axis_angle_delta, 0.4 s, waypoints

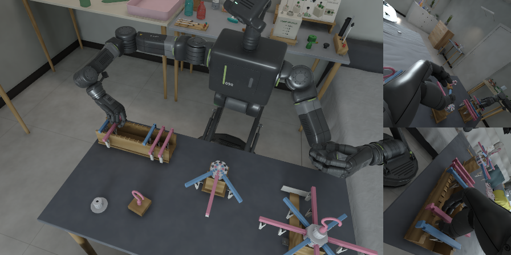R 434 -431 87, 18 2 -98, -11 99 0, 23, tips 15 28 124, 24 66 126, 7 66 126, -10 40 66, -22 40 59. L 464 302 331, -9 -98 -19, -100 10 -1, 23, tips 15 -28 124, 23 -66 125, 6 -66 125, -10 -40 66, -21 -39 59. Base. Camera 1001 114 861, -64 -23 -73, -39 92 6

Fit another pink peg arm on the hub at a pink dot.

right position: 0.0 0.0 0.0; gripper: 0.9; thumb: 0.0 0.7 0.0; index: 0.0 -1.0 0.0; middle: 0.0 -0.9 0.0; ring: 0.0 0.0 0.0; little: 0.0 0.0 0.0
left position: 0.0 0.0 0.0; gripper: 2.3; thumb: 0.0 0.0 0.0; index: 0.0 0.0 0.0; middle: 0.0 0.0 0.0; ring: 0.0 0.0 0.0; little: 0.0 0.0 0.0
base: 0.0 0.0 0.0
